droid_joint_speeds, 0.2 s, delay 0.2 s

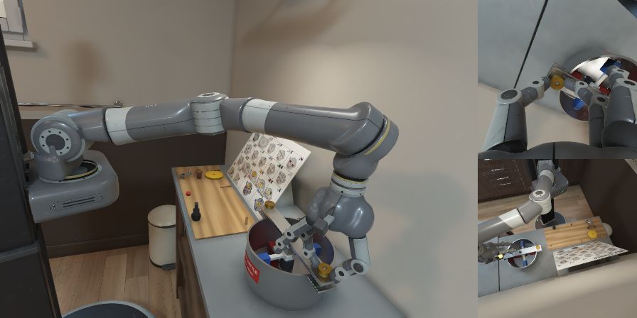R joints 25 78 -89 62 39 118 133, 436 -585 154, 0 0 -100, -16 99 0, 23, tips 0 -24 175, 30 98 175, 0 22 177, -30 98 176. Torso joints 778. Camera 24 -788 525, 58 73 -36, 80 -59 9

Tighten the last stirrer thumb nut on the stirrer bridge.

[-0.03, 0.01, -0.03, 0.02, 0.02, -0.03, 0.04, 0.80, 0.000, -0.013, 0.002, 0.000, 0.000, 0.000, 0.000, 0.011, 0.002, 0.000, 0.000, 0.000, 0.000]
